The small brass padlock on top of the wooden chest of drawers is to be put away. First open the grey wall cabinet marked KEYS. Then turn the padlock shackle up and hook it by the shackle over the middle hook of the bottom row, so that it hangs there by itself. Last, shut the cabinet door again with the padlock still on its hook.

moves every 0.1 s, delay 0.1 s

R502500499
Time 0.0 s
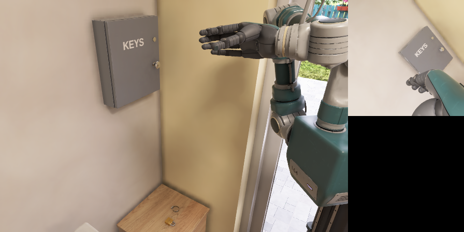C526 R519522387402515490490498599096t515488623i521606624m504606625r487607622l472604602e580521445

hold
Ri501500500r500489501l500498501
Ri502500500m501500500r500458494l502476507
Ri502500500m502500500r502437467l506446496
Rm502500500r503451448l507440468
Rl505463455
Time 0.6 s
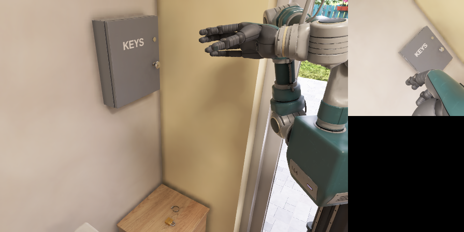C526 R519522387402515490490498599096t515488623i523605624m505606625r488560612l474575609e580521445

Rl501490466
hold
Ri500498501r500501495l500501494
R497499499497497500500t500506501i500492501m500494500
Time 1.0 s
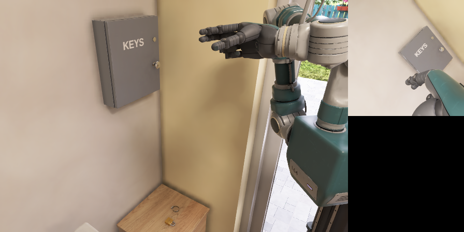C526 R519522387402515490490498599096t515488623i523606624m506606625r490539570l478538563e580521445

R489499499493493499500t500511501m500488500
R479500500488488497500t500508501m500489500
R472501501483484496500t500506500i501496500m500495500
R469500502479483496500t500505501
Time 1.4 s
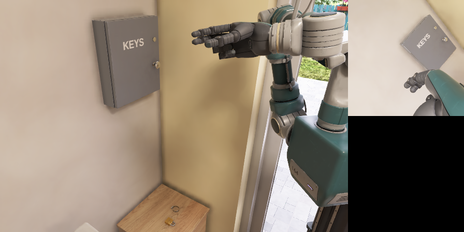C526 R516522386403515482483505598086t515496624i523598625m506597625r490540566l479539560e576522450

R469500502478483496500t500512501i500494501m500496500r500500498l500501498
R471499501478483496500t500503500i500499500m500498500r500499500l500501500
R474499501478483497500t500497499m501500500r500500501
R475499503477484497500m500502500r500500501l500500501
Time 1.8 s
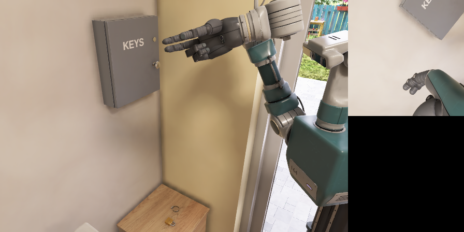C526 R500522386413509451458540582071t515506625i524592626m506592625r490540565l478539559e564529465

R475499505477485497500
R476499507476485498500e483528533
R477499509476486499500
R479499511476487499500
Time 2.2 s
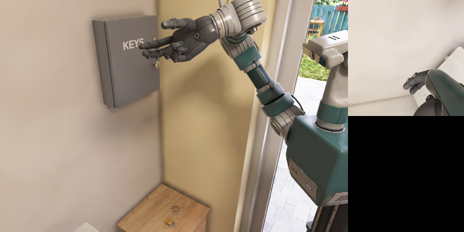C526 R490521388425495434446564556078t515500624i524594626m506594625r490540566l478540560e555540478

R481499513475487499500
R482500515475487499500
R483500518475488500500
R485500521475488501500
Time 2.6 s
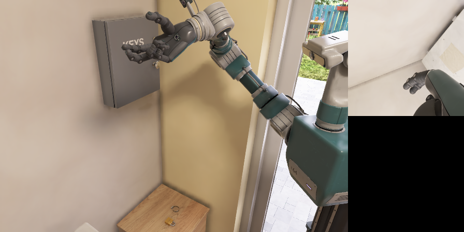C526 R479519394440466427440579512079t515500624i524594626m506594625r490540566l478540560e549555491

R488502523475488501500
R491503524475489501500e502535525
R493504525475489502500e504534523
R496505525475489503500e505534521
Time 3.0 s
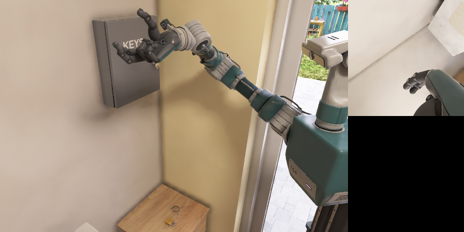C526 R473519405453439437441575471079t515500624i524594626m506594625r490540566l478539560e547570501

R499507525475489503500
R503508524476489503500
R505508520479490503500
R506507516482492502500
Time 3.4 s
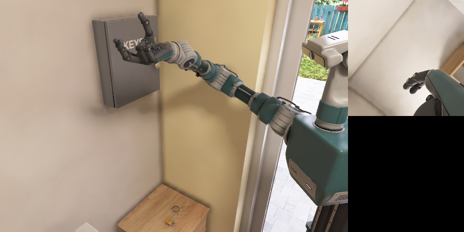C526 R472521418464417458447555436079t515500624i524594626m506594625r490540566l478539560e549585509

R507508515483492502500
R508508517482492502500
R508508519481492502500
R509510523479491502500
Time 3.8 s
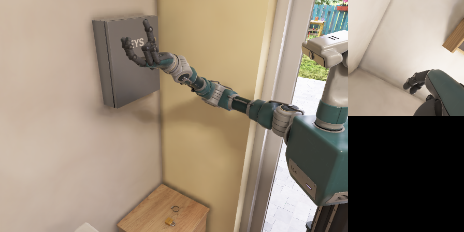C526 R475524427471407478455534418079t515500624i524594626m506594625r490540566l478539560e545606508

R509512527476490502500
R510515532475491501500
R509517535474491500500
R508518538473492500500
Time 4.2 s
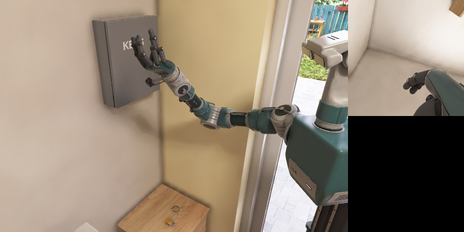C526 R478529441473404506467503406079t515500624i524594626m506594625r490540566l478540560e544631501

R507520540472493500500e506553463
R507522541473493500500e508547463
R506523542474494500500e510539464
R506523542476495499500e510533465
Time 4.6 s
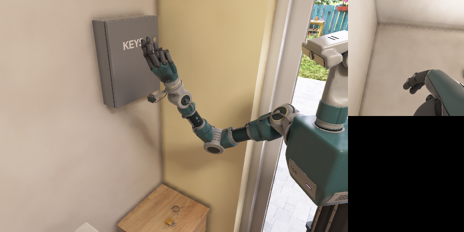C526 R480539461470413540478466409079t515500624i524594626m506594625r490540566l478540560e547653486

R506524541476495500500e509528465
R506525540477495500500e508524465
R506525540477496500500
R508526540478497501500
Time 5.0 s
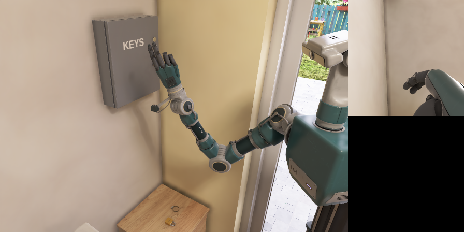C526 R482551481465432565484436425079t515500624i524594626m506594625r490540566l478540560e552666472

R508527539478497502500
R509527539478497503500
R510527539478497503500
R511527539478497504500e494501460
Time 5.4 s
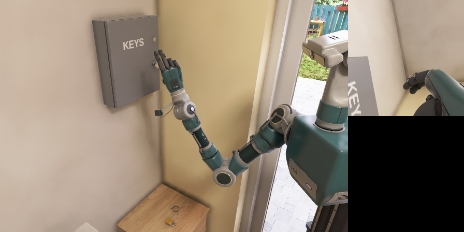C526 R485565500463456582489415449079t515500624i524594626m506594625r490540566l478539560e554672458

R512526538478497505500e489495460
R511522532481497506500e489492467
R509516523486498505500e489491475
R506509513492499503500e492494485
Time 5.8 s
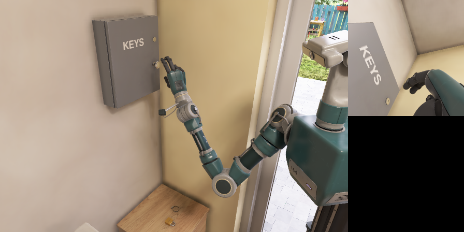C526 R490577517461480590498403477079t515500624i524594626m506594625r490540566l478539560e551671442

Re496497495
hold
hold
hold
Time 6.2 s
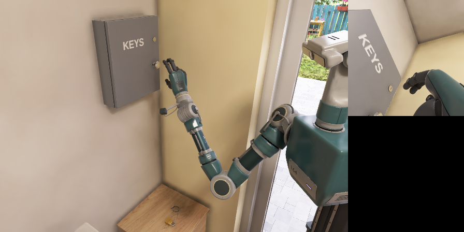C526 R491580521460486591500401484079t515500624i524594626m506594625r490540566l478539560e549669437

hold
R502498498
R504498497
R504498498
hold
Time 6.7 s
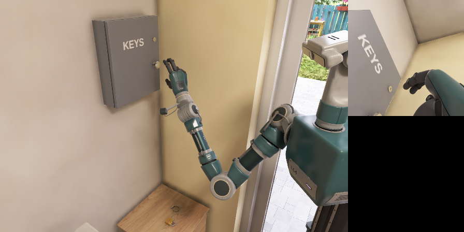C526 R491580520460486591500401484079t515500624i524594626m506594625r490540566l478539560e549669436

R502498499
hold
R501499501t500504500i500498500m500497500
R495499511499500500500t500506500i500496500m500495500
R488498522t500506500i500496500m500495500
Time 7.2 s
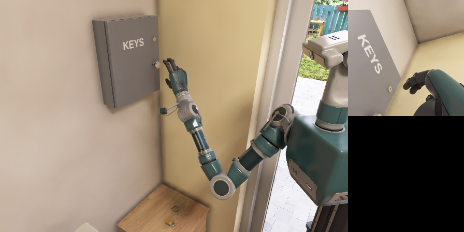C526 R491580521460486591500401484075t515502624i524593626m506592625r490540566l478539560e548669436

R485498527499500499500t500506500i500496500m500495500
R485499528498500499500t500506500i500496500m500495500
R487498522t500505500i500496500m500495500
R490498518t500505500i500496500m500495500
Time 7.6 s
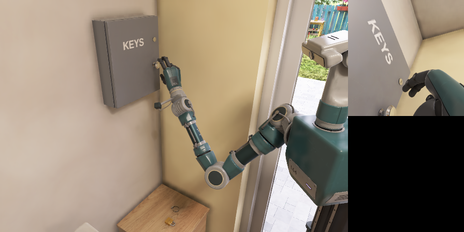C526 R483580534460488591499401487062t515510624i524587626m506586625r490540566l478539560e545667448

R494497515t500504500i500495500m500495500
R496497513t500504500i500495500m500495500
R497497510t500504500i500495500m500495500
R498498507t500504500i500495500m500495500
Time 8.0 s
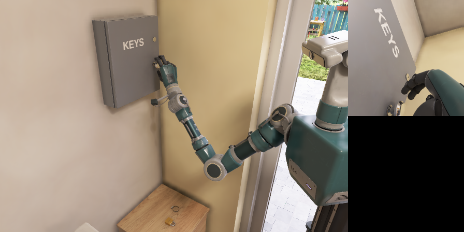C526 R480579541460488591499401487051t515515624i524581626m506580625r490540566l478539560e546665459

R499498503t500503500i500495500m500495500
Rt500503500i500495500m500495500
R502499498t500503500i500495500m500495500
Rt500504500i500494500m500495500
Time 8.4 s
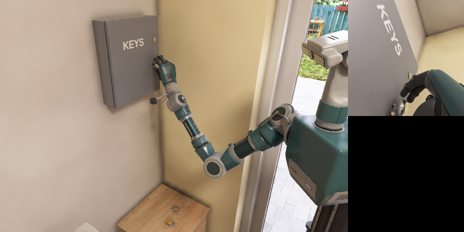C526 R479579542460488591499401487040t515519624i524575626m506573625r490540566l478540560e546665463

Ri500494500m500495500
Rt500504500i500494500m500495500
Rt500504500i500494500m501500500
Rt500504500i500499499m500500499
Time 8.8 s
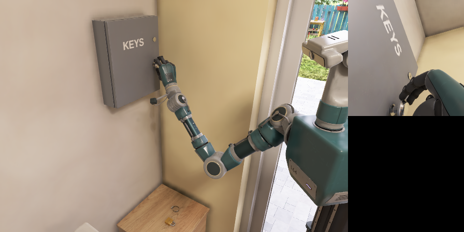C526 R479579542460488591499401487031t515523624i524568626m506569626r490540566l478539560e546665462

Rt500502500i499497499m500496499
Rt501510498i499493498m500492498r500500497l501500498
Rt501514497i499490498m500490497
R502499499t501516496m500490497r500500497l501500497
Rt501519495i498489497m499489496r500500497
R504499497t501520494m499489496r500500497l500500498
R507499494500501500500r500500497l500500498e497500489
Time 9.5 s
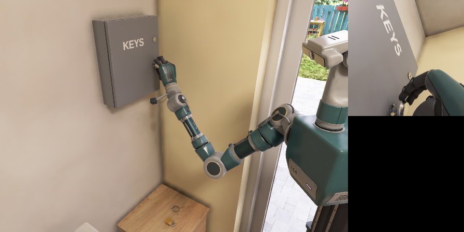C526 R479579542460489591499401487027t515525624i524567625m506568626r490540563l479540557e546665462

R512499489500502500500t502519495r500500497l500501498e497501483
R516499484500503500500e502505485
R521499478500505500500r500501497l500501498e508510488
R524499472500506500500e514514492
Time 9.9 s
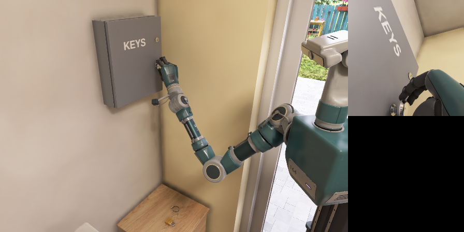C526 R482579540462489592499401487027t515525624i524567625m506568626r490540559l479540554e545665456

R525499466500506500500e520516498
R525499461500507500500r499501499l500501498e524517505
R523499457500508500500e524515510
R520499454501508501500e520512512
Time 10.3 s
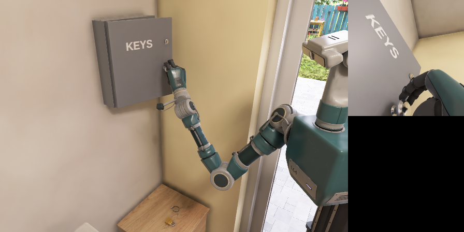C526 R493579525471489595497401488027t515525624i524567625m506568625r490541557l478541552e553672453

R516499451501508501500i499488497r500502499e515507514
R513499450500508500500e508503512
R508499449500508500500e500498507
R504500449500508500500e493496498
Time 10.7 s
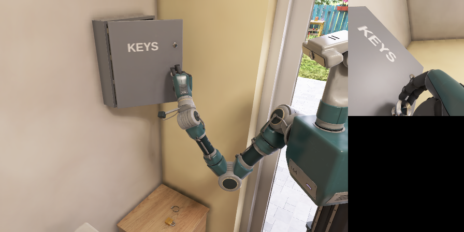C526 R500579504483489598496401488026t515526624i525567626m506567625r490543556l478542551e559676457

R499500448500508501500e487493494
R495499449500508501500e482490494
R491499450501508500500e478486496
R487500451500508500500e475482496
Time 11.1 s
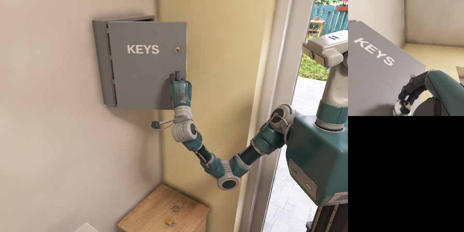C526 R500579485494489599495401489026t515527624i525568626m506567625r490543556l478542551e554672455

R484500454500507500500e474479493
R481500457500507500500t501517495i497486496e473477493
R480500461500506500500e474476491
R479500466500505500500e476475492
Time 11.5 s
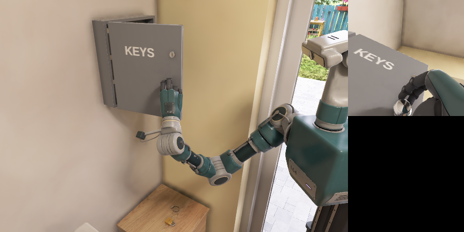C526 R492579463508489599493401489026t516527624i525569626m506567625r490543556l478542551e542664452

R480500470500505500500e477473495
R481500475500505500500e481476492
R484500480500503500500t501516495i497484495
R487500483500502500500
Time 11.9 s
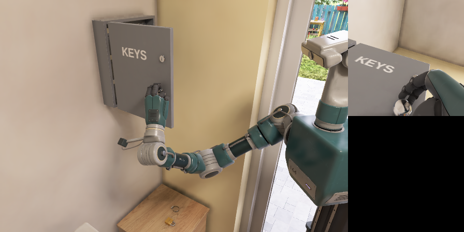C526 R483579450517489598492401490026t515527624i525569626m506567625r490543556l478542551e533653449

R491500488
R494500491501500500500
Rm501491497
R500500496500499500500
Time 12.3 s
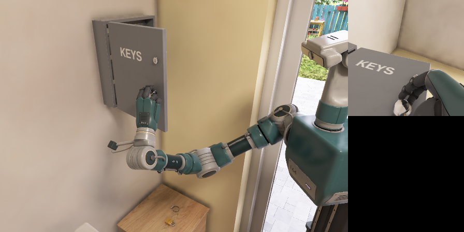C526 R479578446520489597492401490026t515527624i525569626m506567625r490543556l478542551e530648444

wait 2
Rt501513496i497488496m500494498
Rt500504499i499496499m500498500
Rt500499500i500501500m500501500
Rt500499500i500501500m500501500
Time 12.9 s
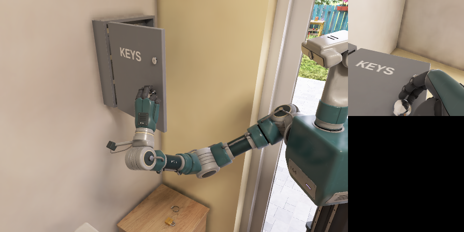C526 R478578445520489597492401490027t516526624i525570626m507567625r490543556l478542551e529648444

Rt500498500i500501500m500501500
Rt500498500i500501500m500502500
Rt500494500i499505499m500505500r500499501l500499501
Rt499489500i499511498m500511500r500499502
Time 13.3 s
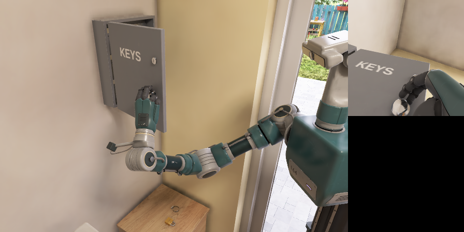C526 R478579445519489597492401490032t516524624i526573627m507569625r490543556l478542551e530648444

Rt499488501i499512499m500512500r500498506l501498505
Ri499507500r500499504l501499503
Rt500496500i499501500r500499507l501499506
hold
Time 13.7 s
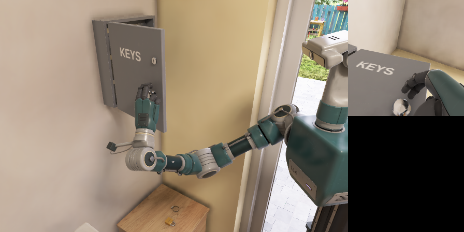C526 R478579445519489597492401490057t515511625i524585625m507582625r490541561l479540555e530648444

R502500498r500499503l500499504
R501500494r500500501
R500501489r500500501
R499501483
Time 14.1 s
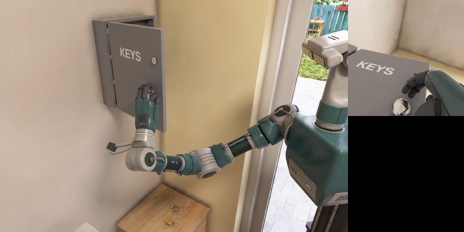C526 R478579444519489597492401490058t515511624i524583625m507583625r490540565l479539559e530648443

R498501480
R498501482
R499501487
R501500493
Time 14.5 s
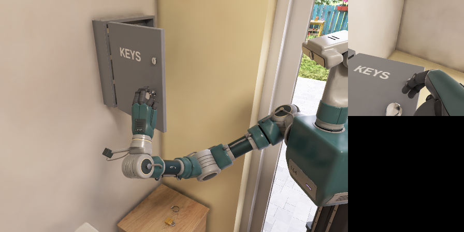C526 R476580438519489597492401490058t515511624i524583625m507583625r490540566l479539560e529646438

hold
R502499499
hold
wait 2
R502500499
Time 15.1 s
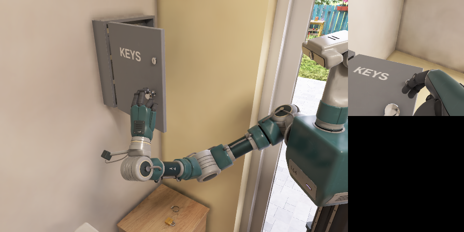C526 R476580435519489597492401490058t515511624i524583625m507583625r490540566l479539560e528646437

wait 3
R501501499
R501506499e499505499
R502512498e499512499
R502517498e499517499
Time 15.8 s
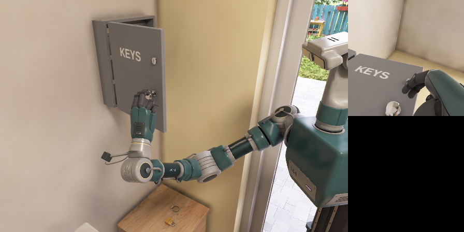C526 R476582435519489597492401490058t515511624i524583625m507583625r490540566l479539560e529647437

R502521499e500520500
R502526499e501523500
R502525499e501523500
R502522499e500521499
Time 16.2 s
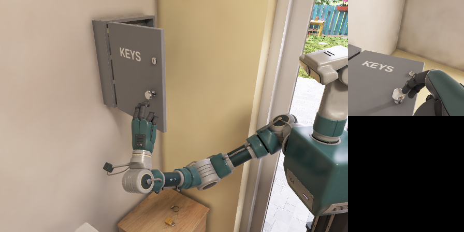C526 R476591435519489598492401490058t515511624i524583625m507583625r490540566l479539560e529656437

R502520499e500519499
R502518499e499518499
R501518499e499519499
R501521499e499520499
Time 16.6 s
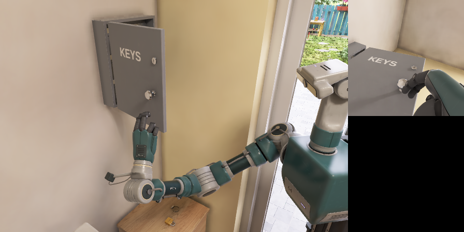C526 R476601435519489597492401490058t515511624i524583625m507583625r490540566l479539560e529665437

R502521499e500520499
R502519499e500519500
R502517499e499518499
R502518499e499519499
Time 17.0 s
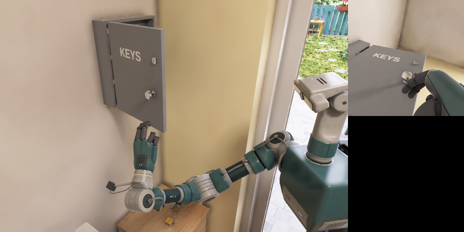C526 R476611435519489597492401490058t515511624i524583625m507583625r490540566l479539560e529674437

R501519499e499519499
R501518499e499519499
R502514499e498517499
R502508499e498511499
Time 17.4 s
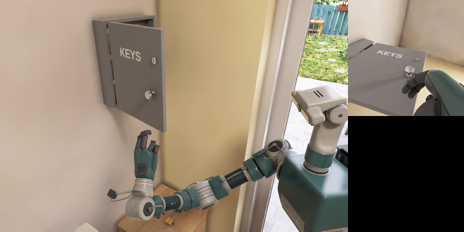C526 R476619435519489597492401490058t515511624i524583625m507583625r490540566l479539560e529683437

hold
hold
hold
hold
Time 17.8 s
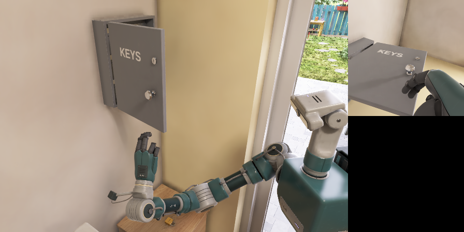C526 R476620435519489597492401490058t515511624i524583625m507583625r490540566l479539560e528686437

hold
R502504502498498496500t500499500i500501500m500502500
R504508505497497492500
R505513509495495489500
R505516512493494486500t500499500
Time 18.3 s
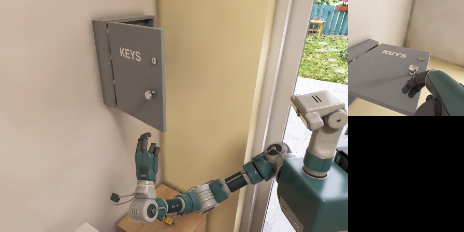C526 R476622436516490598486401492059t515510624i524584625m507584625r490540566l479539560e530689437

R504517514492494485500
R504518515491494485500e512516508
R503519515491494485500e510512513
R502520516491494485500e510511512
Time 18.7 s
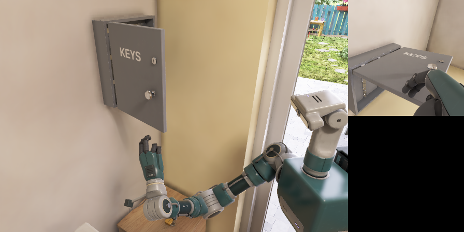C526 R477629442507498600468405501060t515509624i524584625m507585625r490540566l479539560e536697440

R502521516491494485500e508509514
R502522516490494485500e507509514
R502522517490494485500
R502523518490494486500
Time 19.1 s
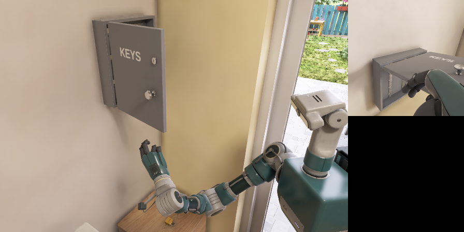C526 R477640451498514599444418510060t515509624i524584625m507585625r490540566l479539560e540702446

R501524518490494486500
R501525519489494486500e509507511
R501526519489494486500e507503519
R501527520490494486500e509505517
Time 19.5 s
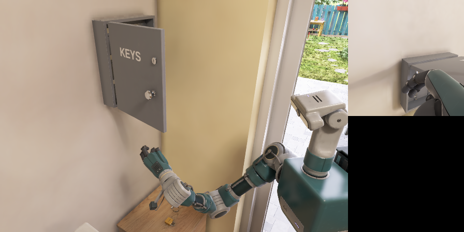C526 R477651459494530595426434516060t515509624i524584625m507585625r490540566l479539560e545707449

R501529520490493486500e512509511
R501530519489493487500e513510508
R501531519489492487500e515511504
R502533520490492487500e517512502
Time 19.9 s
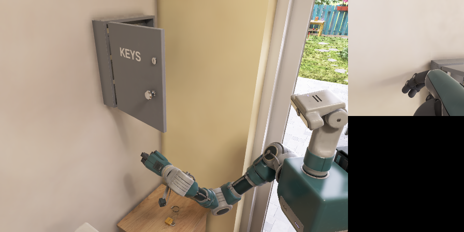C526 R477665468493546588413454516060t515509624i524584625m507585625r490540566l479539560e550710455

R503535521490492487500
R503536521490491488500
R503538520490490488500
R504539520490489488500
